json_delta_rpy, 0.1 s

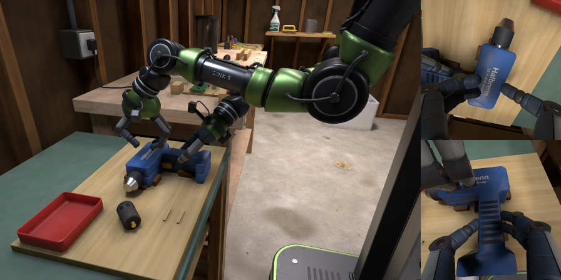R 527 112 830, 65 0 -76, 0 -100 0, 31, tips 0 -25 144, 12 23 145, -12 23 145. L 618 154 860, 0 0 -100, 98 21 0, 29, tips 0 24 130, 12 -22 131, -12 -22 131. Base. Camera 315 717 1183, 21 -88 -44, -97 -24 2

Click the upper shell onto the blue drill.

{"right": {"grip": 0.13, "thumb": {"thumb_x": 0.0, "thumb_y": -18.6, "thumb_z": 17.5}, "index": {"index_x": 0.0, "index_y": 16.4, "index_z": 11.3}, "middle": {"middle_x": 0.0, "middle_y": 16.7, "middle_z": 11.8}}, "left": {"position": {"x": -2.5, "y": 13.1, "z": -2.8}, "rotation": {"roll": -1.5, "pitch": -1.0, "yaw": 2.0}, "grip": 0.30, "thumb": {"thumb_x": 0.0, "thumb_y": 7.1, "thumb_z": -0.3}, "index": {"index_x": 0.0, "index_y": -6.7, "index_z": -0.1}, "middle": {"middle_x": 0.0, "middle_y": -6.6, "middle_z": -0.2}}}
